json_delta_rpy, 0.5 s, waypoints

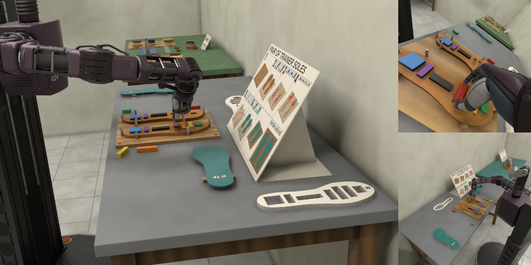R 504 -2 46, -15 -12 -98, -35 93 -6, 26, tips 13 13 104, 12 65 105, 5 37 52, -8 35 47, -18 35 43. Base. Camera 888 -1312 502, -22 91 -34, 98 21 -5

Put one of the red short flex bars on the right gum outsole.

{"arm": {"position": {"x": 1.2, "y": 1.0, "z": -9.1}, "rotation": {"roll": 1.7, "pitch": -2.5, "yaw": -0.2}, "grip": 0.13, "thumb": {"thumb_x": 1.1, "thumb_y": 14.6, "thumb_z": -2.1}, "index": {"index_x": 1.5, "index_y": -14.2, "index_z": -2.2}, "middle": {"middle_x": 0.0, "middle_y": 0.0, "middle_z": -0.1}, "ring": {"ring_x": -0.1, "ring_y": -0.3, "ring_z": 0.3}, "little": {"little_x": 0.2, "little_y": 0.0, "little_z": -0.1}}, "base": {"forward": 0.2, "left": -0.1, "turn_left": 0.0}}
